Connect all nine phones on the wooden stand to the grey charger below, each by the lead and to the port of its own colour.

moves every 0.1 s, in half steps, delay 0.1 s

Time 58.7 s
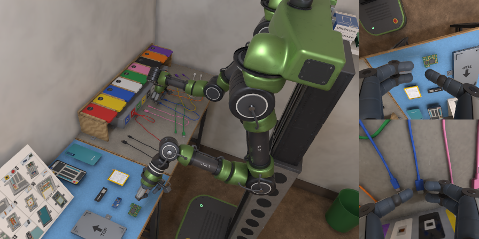C543 R494760569492600500441496420019t500481629i512517630m488517630e565692518 L492734394493600502434497425018t500518629i512483631m488483631e592695392

R502516498
R500514498
R500510500
hold
R502506498
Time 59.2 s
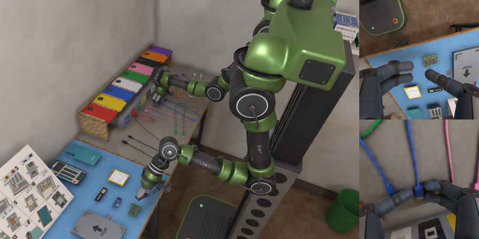C543 R494763569489599497441491419018t500482629i512517630m488517630e565692518 L492734394493600502434497425018t500518629i512483631m488483631e592695392

hold
hold
hold
R500500496510498492500t500499502
R500496496521498487500t500503501i500496500m500496500
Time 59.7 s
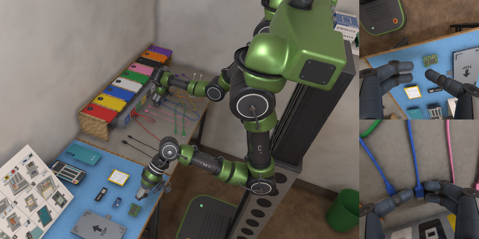C543 R494764569490600498442493419018t500482628i512517630m488517630e565691518 L492734394493600502434497425018t500518629i512483631m488483631e592695392

R500494496521498487500t500504501i500495500m500495500
Rt500505500
Rt500501500i500495500m500495500
Rt500504497i500497498m500497498
Rt500508495i500495497m500495497
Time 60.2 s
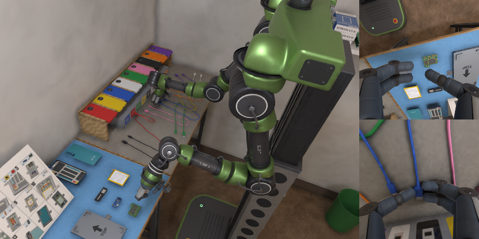C543 R494763569496600507442503418010t500485630i512512631m488512631e564691516 L492734394493600502434497425018t500518629i512483631m488483631e592695392

Rt500505497i500498498m500498498
hold
Ri500498499m500498499
Rt500503499i500497499m500497499
Rt500504499
Rm500496499
Rt500505498i500496498m500496498
Ri500495498m500495498
Rt500506497
hold
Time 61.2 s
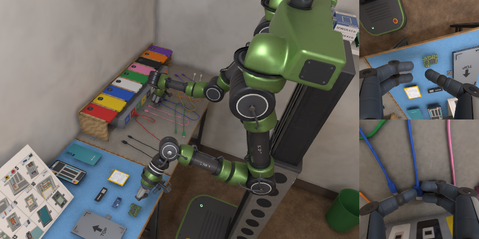C543 R494763569496600507442503419007t500488628i512512630m488512630e564691516 L492734394493600502434497425018t500518629i512483631m488483631e592695392

Rt500507496i500494497m500494497
hold
Rt500508495i500493496m500493496
hold
Rt500509495i500492496m500492496
hold
Rt500510494m500491496
R502498498
R502482498t500511493i500491495m500490495
R502460498
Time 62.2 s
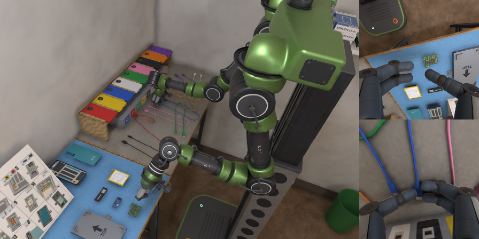C543 R494762569496600507442503418007t500488628i512512630m488512630e564691516 L492734394493600502434497425018t500518629i512483631m488483631e592695392

R500426498t500512492i500490494m500490494
R498404492500498500500
R484416455500494498500t500513491i500489494m500489494
R468444414502490496500
R453472384502486496500t500514490m500488493
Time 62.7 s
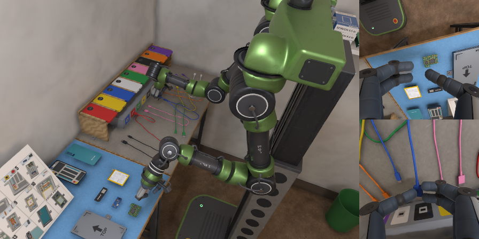C543 R492747563497600507444504417007t500488628i512512630m488512630e565692514 L492734394493600502434497425018t500518629i512483631m488483631e592695392

R448486369502484496500
R446494365502484496500t500515490i500488493m500487493
R446496365502484496500
R446498365502486496500t500516489i500487492m500487492
R448500365502484496500
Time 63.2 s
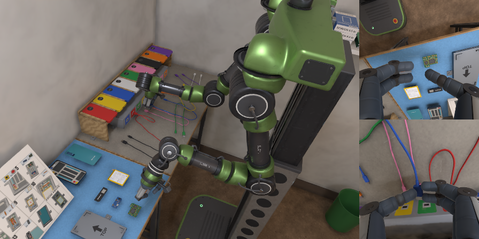C543 R480746536499600509454508412007t500488628i512512630m488512630e559690505 L492734394493600502434497425018t500518629i512483631m488483631e592695392

R448502365502484496500t500517488i500486492m500486492
R448508373502484496500
R442524409t500518487m500485491
R436542451500492498500i500485491
R439546487500496500500
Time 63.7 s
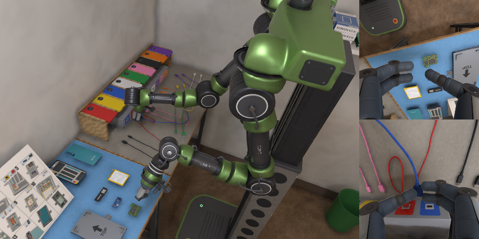C543 R468750514501599511463511408007t500488628i512512630m488512630e547683497 L492734393493600502434497425018t500518629i512483631m488483631e592695392

R448540506t500519485m500484490
R467526511
hold
R496502504
hold
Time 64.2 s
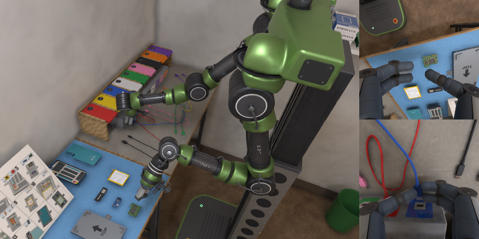C543 R461755515501599511464511407007t500488628i512512630m488512630e537676497 L492734393493600502434497425018t500518629i512483631m488483631e592695392

hold
hold
R494498504
R486496507500502502500
R484496507
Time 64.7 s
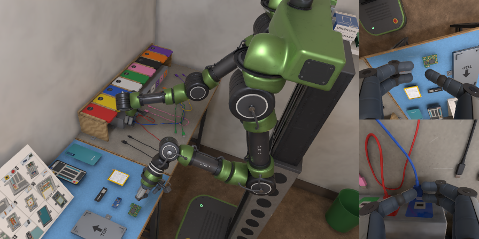C543 R460755515500599511463510408007t500488628i512512630m488512630e536674497 L492734393493600502434497425018t500518629i512483631m488483631e592695392

R486498507
R490498506
R492498506
R492496506
R492496506
